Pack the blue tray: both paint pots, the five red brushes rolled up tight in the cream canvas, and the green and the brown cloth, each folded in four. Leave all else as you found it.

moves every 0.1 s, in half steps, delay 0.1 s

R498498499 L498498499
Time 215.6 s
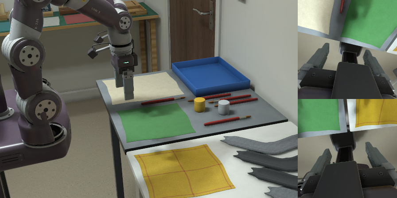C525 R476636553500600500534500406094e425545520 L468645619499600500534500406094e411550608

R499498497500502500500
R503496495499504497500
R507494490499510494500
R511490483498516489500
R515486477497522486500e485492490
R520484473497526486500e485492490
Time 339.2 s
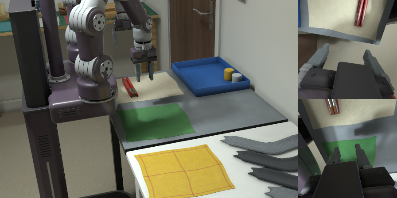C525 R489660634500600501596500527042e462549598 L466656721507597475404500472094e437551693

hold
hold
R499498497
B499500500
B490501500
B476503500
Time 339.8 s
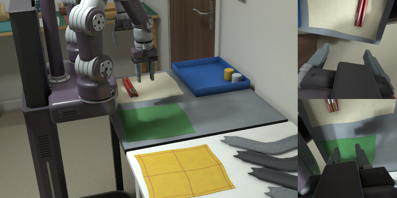C525 R490660633500600500596500527042e461549597 L466656721507597475404499472094e435551693

B461505500
B455505500
B458505500
B470504499
B486503499
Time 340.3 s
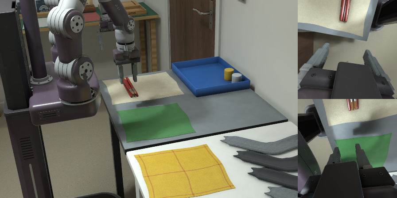C525 R469660630501600500596499528042e441549594 L445655718507597475404500472094e416551690

B498510500
B501524501
B499540500
B497551500
B496557500
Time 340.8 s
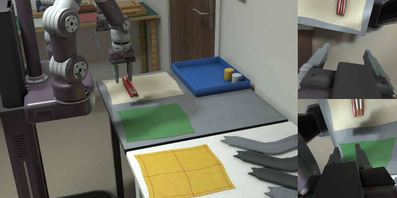C525 R466661640499600501596500527042e436549608 L442656728506597475404499472094e411551704

B497556500
B497549500
B498538500
R503500492 B499522500
hold
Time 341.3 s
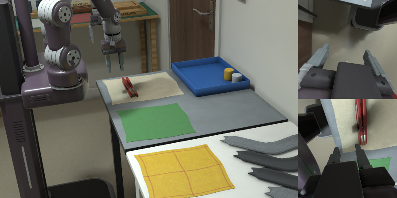C525 R457660665500600500596500527042e429549629 L433656753507596474404500472094e403551725

hold
hold
hold
hold
hold
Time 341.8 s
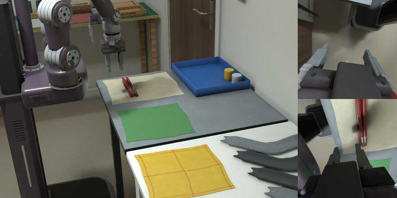C525 R457660664500600500596500527042e429549629 L433656753507597475404499472094e404551725

hold
hold
hold
hold
hold
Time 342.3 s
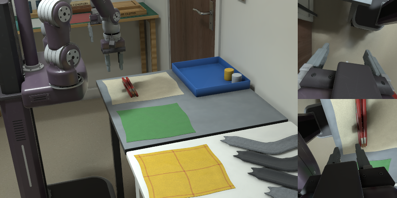C525 R457660665500600500596500527042e429549629 L433656753507597475404499472094e404551725

R498492499e500494500 L498492499e500494500
R499480497e500480500 L499478497e500480500
R499464497e500464500 L499464497e500464500
R499452497e498456499 L499452497e498456499
R498442499e494452494 L498442499e496452495
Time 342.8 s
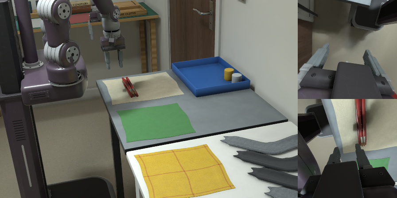C525 R457655665500600500596500527042e429543629 L433650753507597475404500472094e403545725

R500448500e498454496 L500446500e498454496
R501452498e498456499 L500452500e500456500
R501456498e500458500 L501456498e502458501
R498458499e500458500 L499458497e500458500
R498458499e502458501 L499458497e500458500
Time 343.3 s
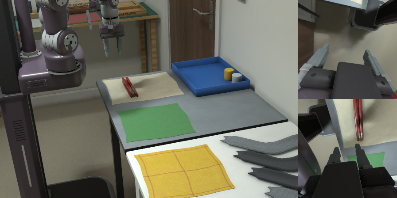C525 R457642665500600500596500527042e428531628 L433637753507597475404499472094e403533724

R499458497e502458501 L498458499e502458501
R499458497e502458501 L498456499e502456501
R499460497e502458504 L499458497e501458503
R500468500e506460509 L499468497e505460508
R501482498e505476508 L501482498
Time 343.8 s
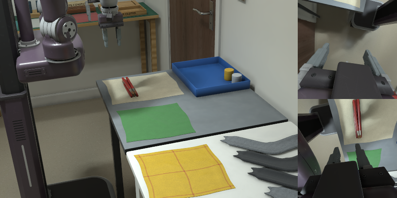C525 R457632665500600500596500527042e429520629 L433627753507597475404500472094e403522725

hold
hold
hold
hold
R498504496 L499502490
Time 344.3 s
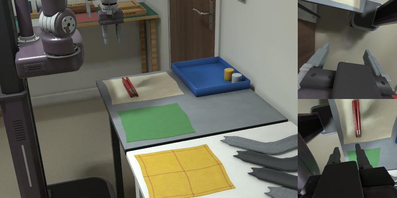C525 R457630665500600500596500527042e429520629 L433626753507597475404499472094e404521725

R498510496 L501510479502500501492
R499518494 L507522464504500501500
R500526493500500500497 L511530450506500502484
R499534490 L512538438508500503500
R499538487500500500497 L511542431509500501492
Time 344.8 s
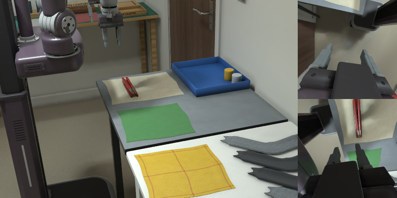C525 R457635664500600500596500527039e432522633 L435631745505597478404499472078e405522722

R499540487 L514544428509500501500
R500540488 L516544427509500501492e529508485
R499540490 L516546427507500500500e538510486
R499540490501500498496 L515546426507500500492e541516484
R499540490 L515546426507500500500
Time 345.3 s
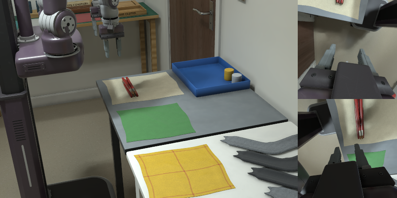C525 R457646661500600500596500527034e437527639 L439644727503599486404499472054e413524717

R500540488 L515544426509500501492
R499540487 L512544427508500503500
R499540490500500500497 L513544425506500502492
R499540490 L515544426506500502500
R498542489 L514546428507500500492
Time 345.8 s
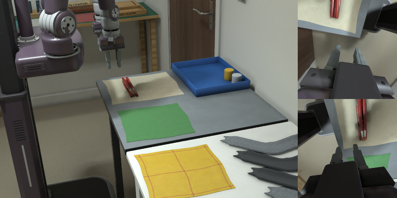C525 R457657659500600500596500527031e444534644 L442656708501600494404499473038e428532707

R498544489 L514548431507500500500
R498548489501502498495 L513550432506500502497
R498556492 L511558443
R497564493 L509566453500500500497
R495566492 L506566466
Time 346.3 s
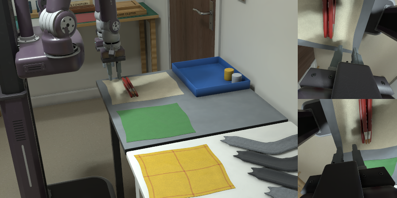C525 R456671656500600500596500527026e451546651 L446671693499600501404500473024e438546692

R494560494500500500497 L504560472
R496544495 L503544481
R497528498 L503528488
R497512498 L502512494
hold
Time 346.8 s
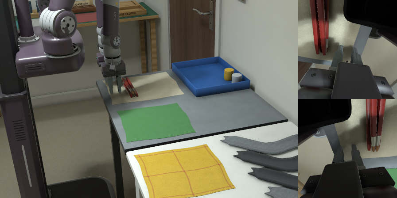C525 R456684655500600500596500527023e455556655 L447683687500600501404500473024e439557689

hold
hold
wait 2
R500500500
R499500502
hold
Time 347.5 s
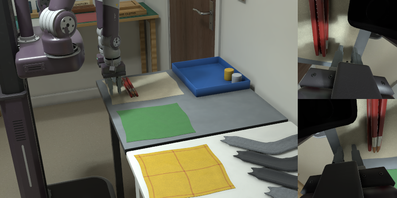C525 R456684655500600500596500527023e455556655 L447683687500600500404500473024e438556689

hold
hold
R498502499 L498504499
R498506499 L498508499
R498514499500498500500 L500514500498502499500
R498518499 L502518501
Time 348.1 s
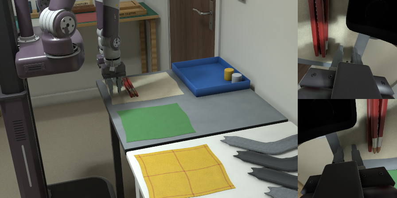C525 R456685655500600500596500527023e456558656 L447685687500600500404500473024e438558689

R498516499 L499518502
R497510501 L500512500501500498500
hold
R498500499 L498500499
Re486498488
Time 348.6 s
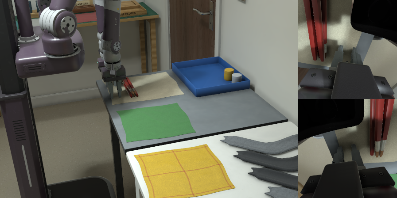C525 R455688655500600500596500528023e456560657 L447688687501600500404501473024e438561689

hold
hold
hold
L498500499
R498502499 L498502499
L497502501
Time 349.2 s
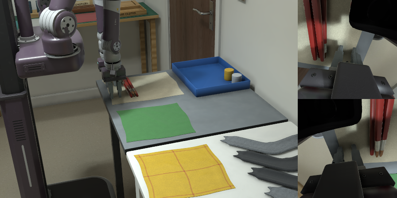C525 R456688655500600500596500528023e456561656 L447688687501600500404501473024e438562689

R500502500 L497502501
R499502502 L498504499
R499502502
R498504499 L500502500
hold
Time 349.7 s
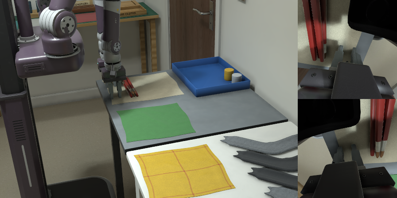C525 R456689655500600500596500528024e456561656 L447688687500600500404500473024e438562689

hold
hold
hold
hold
L498500499
R500502500
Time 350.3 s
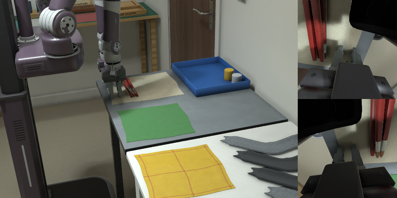C525 R456689655500600500596500527023e456561656 L447688687500600500404500473024e438562689

L500502500
R498502499501500498497 L500502500500500500496
hold
hold
R500502500500500500497
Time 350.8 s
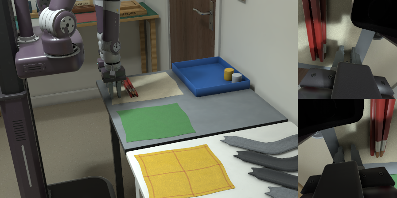C525 R455689655500600500596500527021e456561656 L447688687500600500404500473020e438562689

hold
hold
R500504500500500500497 L500502500500500500497
hold
R500502500500500500497 L500502500499500497495
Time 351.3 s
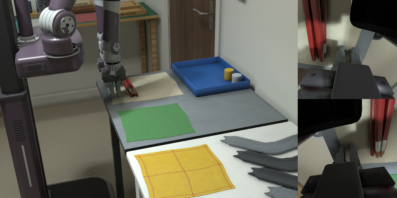C525 R455689655500600500596500527015e456561656 L447688687500600500404500473018e438562689

hold
hold
R500502500 L503502499500500500500
R500502500501500498497 L503502499500500500496
hold
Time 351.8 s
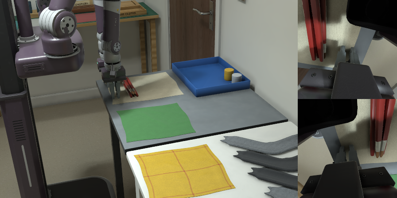C525 R455689655500600500596500527009e456561656 L447688687500600500404500473010e438562690

R500502500500500500497 L501502498500500500497
hold
R500502500500500500506 L500502500500500500505
hold
hold
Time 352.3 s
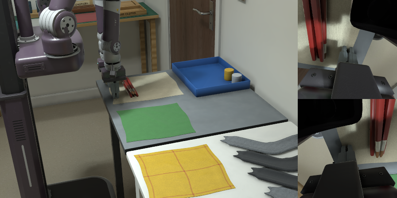C525 R455689655500600500596500527006e456561656 L447688687500600500404500473007e438562689

L500500500
R500502500500500500497 L500500500500500500497
L500502500
R500502500501500498507
L500502500501500498507
